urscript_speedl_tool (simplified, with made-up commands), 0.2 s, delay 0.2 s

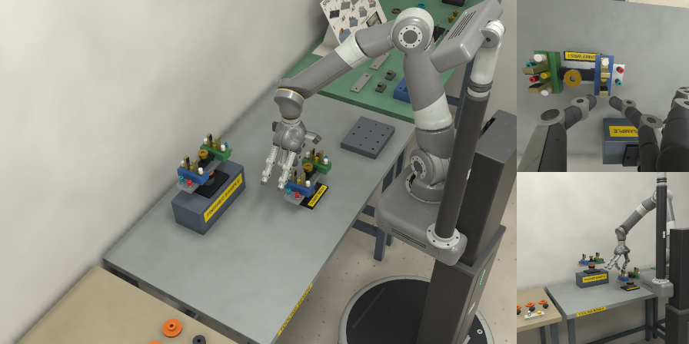R 26 1316 1398, -2 100 -4, -53 -4 -85, 21, tips 0 -23 176, 30 122 160, 0 21 178, -30 121 161. Base. Camera 1494, -4 69 72, 100 6 0

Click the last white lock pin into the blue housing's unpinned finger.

speedl(in_tool([0.059, -0.002, -0.135, 0.00, 0.00, 0.00]), a=5)
rq_move(218)
set_thumb([0.000, 0.000, 0.000])
set_index([0.000, 0.007, -0.006])
set_middle([0.000, 0.000, 0.000])
set_ring([0.000, 0.000, 0.000])
set_base([0.000, 0.000, 0.00])
